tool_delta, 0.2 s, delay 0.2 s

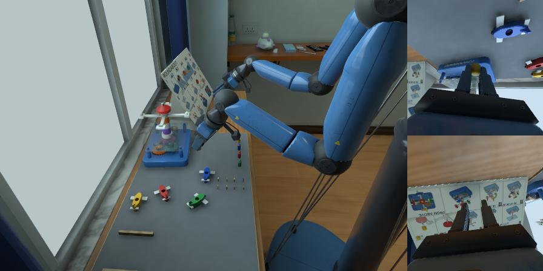R 39 533 1173, -75 66 2, -3 0 -100, 30. L -40 534 749, -42 87 26, -53 0 -85, 21. Base. Camera 1502, -2 55 83, 100 4 0

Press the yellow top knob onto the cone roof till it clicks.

R500500501 L418497460492501486479 B500500500
